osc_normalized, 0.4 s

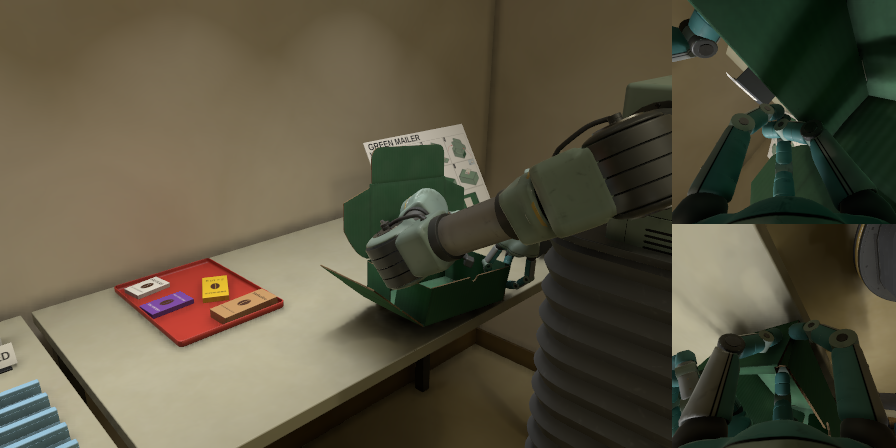R 423 -136 825, 32 0 -95, -48 86 -16, 15, tips 0 -11 145, 17 5 143, -16 6 144. L 531 -169 869, 9 -83 -55, 12 56 -82, 7, tips 0 -19 131, 7 -4 148, -7 -4 148. Base. Camera -221 874 1367, 72 -61 -33, -65 -76 -3

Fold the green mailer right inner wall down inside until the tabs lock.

[0.003, -0.001, -0.002, 0.000, 0.000, 0.000, 1.00, 0.000, 0.073, -0.051, -0.099, -0.057, -0.070, 0.099, -0.053, -0.055, 0.001, -0.007, 0.119, 0.000, 0.000, 0.000, 1.00, 0.000, 0.002, 0.009, 0.000, 0.000, 0.000, 0.000, 0.000, 0.000, 0.000, 0.000, 0.000]
